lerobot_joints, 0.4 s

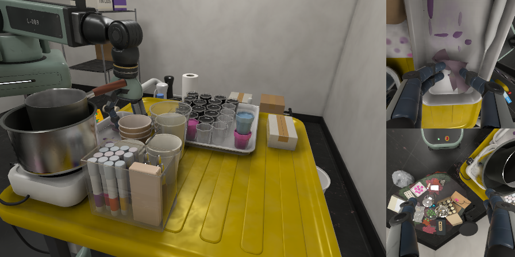R joints -25 109 177 0 -109 -65, 561 73 240, 0 0 -100, 0 100 0, 126, tips 0 -75 146, 12 74 147, -12 74 147. L joints 36 87 5 0 -93 7, 374 404 25, -8 -6 -99, -73 -68 10, 27, tips 0 25 145, 12 -17 146, -12 -20 147. Torso joints 633. Camera 998 258 338, -77 45 -45, 49 87 4
{"right_j1.pos": -25.4, "right_j2.pos": 108.8, "right_j3.pos": 177.0, "right_j4.pos": 0.0, "right_j5.pos": -108.8, "right_j6.pos": -64.6, "right_grip.pos": 100, "right_thumb_x.pos": 0.0, "right_thumb_y.pos": -74.9, "right_thumb_z.pos": 145.6, "right_index_x.pos": 11.5, "right_index_y.pos": 73.6, "right_index_z.pos": 146.7, "right_middle_x.pos": -11.5, "right_middle_y.pos": 73.6, "right_middle_z.pos": 146.7, "left_j1.pos": 35.8, "left_j2.pos": 86.7, "left_j3.pos": 5.4, "left_j4.pos": 0.1, "left_j5.pos": -92.6, "left_j6.pos": 7.4, "left_grip.pos": 21, "left_thumb_x.pos": 0.0, "left_thumb_y.pos": 25.2, "left_thumb_z.pos": 145.1, "left_index_x.pos": 11.5, "left_index_y.pos": -16.9, "left_index_z.pos": 145.8, "left_middle_x.pos": -11.5, "left_middle_y.pos": -20.0, "left_middle_z.pos": 146.6, "t1.pos": 633.1}

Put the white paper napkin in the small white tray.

{"right_j1.pos": -25.4, "right_j2.pos": 108.8, "right_j3.pos": 176.9, "right_j4.pos": 0.0, "right_j5.pos": -108.8, "right_j6.pos": -64.6, "right_grip.pos": 100, "right_thumb_x.pos": 0.0, "right_thumb_y.pos": -74.9, "right_thumb_z.pos": 145.6, "right_index_x.pos": 11.5, "right_index_y.pos": 73.6, "right_index_z.pos": 146.8, "right_middle_x.pos": -11.5, "right_middle_y.pos": 73.6, "right_middle_z.pos": 146.8, "left_j1.pos": 35.8, "left_j2.pos": 88.1, "left_j3.pos": 5.1, "left_j4.pos": 0.0, "left_j5.pos": -94.0, "left_j6.pos": 7.4, "left_grip.pos": 32, "left_thumb_x.pos": 0.0, "left_thumb_y.pos": 29.1, "left_thumb_z.pos": 145.6, "left_index_x.pos": 11.5, "left_index_y.pos": -28.6, "left_index_z.pos": 146.2, "left_middle_x.pos": -11.5, "left_middle_y.pos": -28.4, "left_middle_z.pos": 146.2, "t1.pos": 633.1}
